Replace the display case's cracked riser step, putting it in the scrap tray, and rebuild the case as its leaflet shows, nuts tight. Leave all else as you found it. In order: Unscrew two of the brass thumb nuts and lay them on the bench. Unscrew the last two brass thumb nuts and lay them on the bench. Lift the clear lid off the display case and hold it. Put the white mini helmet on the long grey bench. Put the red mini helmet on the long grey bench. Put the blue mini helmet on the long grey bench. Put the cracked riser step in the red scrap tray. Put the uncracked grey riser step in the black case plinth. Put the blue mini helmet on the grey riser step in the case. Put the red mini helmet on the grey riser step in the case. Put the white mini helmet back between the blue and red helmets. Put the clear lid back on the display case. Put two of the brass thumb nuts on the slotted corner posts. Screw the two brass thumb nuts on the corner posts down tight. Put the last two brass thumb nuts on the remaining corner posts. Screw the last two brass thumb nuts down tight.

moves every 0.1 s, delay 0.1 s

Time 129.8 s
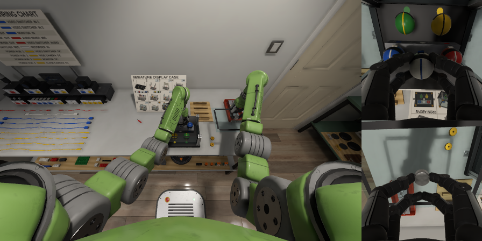C555 R586649368500600500400500500019t518483645i518519646m482505641r482496641e564604295 L500673369500600499400500500023t519519646i518479646m482479646r482521646e471625298 E500555

Ri501450463
Ri501450463
Ri501450463 Lt499489496i501518493m501518493r501481492
Ri501450463
Ri501450463 L498499499
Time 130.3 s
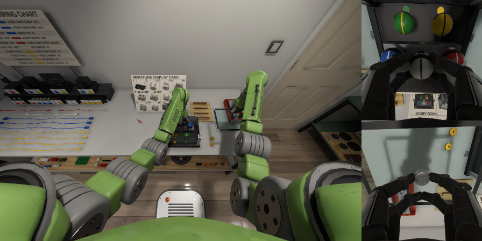C555 R586649368500600500400500500019t518483645i518519646m482505641r482496641e564604295 L500674369500600500400500500024t518519646i518479646m482479646r482520646e471625298 E500555

Ri501450463 L497499499
Ri501450463
Ri501450463
Ri501450463 L499499498
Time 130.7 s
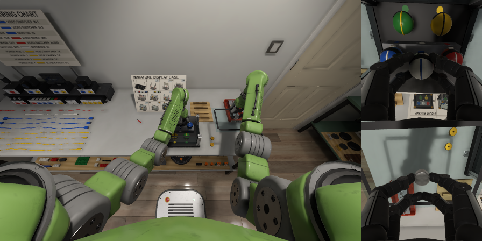C555 R586649368500600500400500500019t518483645i518519646m482505641r482496641e564604295 L499674369500600500400500500024t518519646i518479646m482479646r482520646e471625298 E500555

Ri501450463
Ri501450463 L499500498500502500500
Ri501450463 L499502498500505500500
Ri501450463 L500506498500506501500
Ri501450463 L500510498
Ri501450463 L499511499
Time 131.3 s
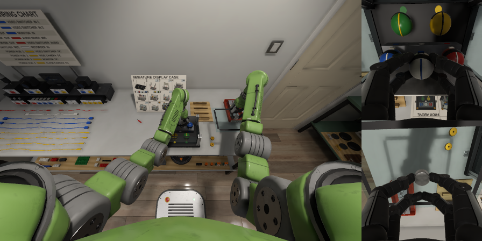C555 R586649368500600500400500500019t518483645i518519646m482505641r482496641e564604295 L499676369499600500400499506024t518519646i518479646m482479646r482520646e471625298 E500555

Ri501450463 L498511498
Ri501450463 L499509498
Ri501450463 L499506499i501518493m501518493r501481493
Ri501450463 L499503499
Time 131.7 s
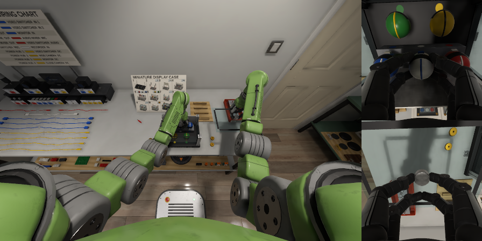C555 R586649368500600500400500500019t518483645i518519646m482505641r482496641e564604295 L499681369499600500400499506024t518519646i518479646m482479646r482521646e471626297 E500555

Ri501450463
Ri501450463
Ri501450463
Ri501450463 Li501518493m501518493r501481493
Ri501450463 Lt500494498i501510497m501510497r501489497
Ri501450463 Lt500499500i500501500m500501500r500499500
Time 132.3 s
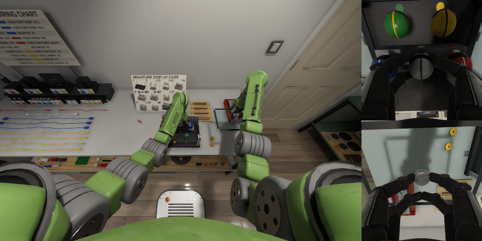C555 R586649368500600500400500500019t518483645i518519646m482505641r482496641e564604295 L499681369499600500400499506024t518519646i518479646m482479646r482521646e471626297 E500555

Ri501450463 Lt500501500i500499500m500499500r500501500
Ri501450463 Lt500501500i500499500m500499500r500501500
Ri501450463 L499497499t500502500i500499500m500498500r500501500
Ri501450463 L499491499t500502500i500498500m500498500r500502500
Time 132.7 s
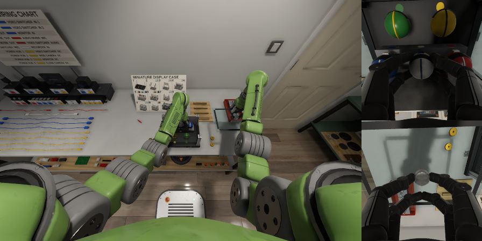C555 R586649368500600500400500500019t518483645i518519646m482505641r482496641e564604295 L499681369499600500400499506028t519521646i518477646m482477646r482523646e471626297 E500555

R496498498i501450463 L499479499t500503500i500497500m500497500r500503500
R491497498i501450463 L498463498m500498500
R482497498i501450463 L498451498t500502500i500499500m500499500r500501500
R468498497i501450463 L497446498t500502500i500499500
